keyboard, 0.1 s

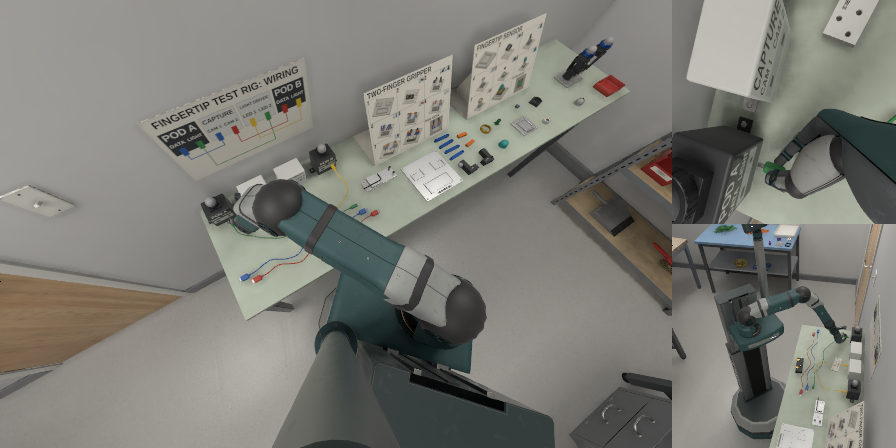R -397 854 337, -89 44 11, 46 85 26, 2, tips 17 35 124, 16 57 126, 7 45 63. Base. Camera 894, 0 93 36, 100 0 0

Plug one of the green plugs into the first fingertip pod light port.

> x2
